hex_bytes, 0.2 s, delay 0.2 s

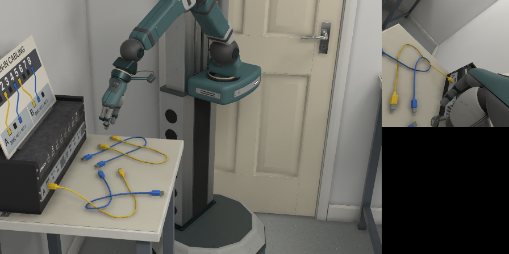R -242 785 1622, -19 98 6, -37 -1 -93, 12, tips 15 28 124, 15 66 126, 7 44 74. Base. Camera 949, 1 44 90, 100 -1 0

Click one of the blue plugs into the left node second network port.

7EE8848EA7CC984A32E0C800800800800800800800800800800800800
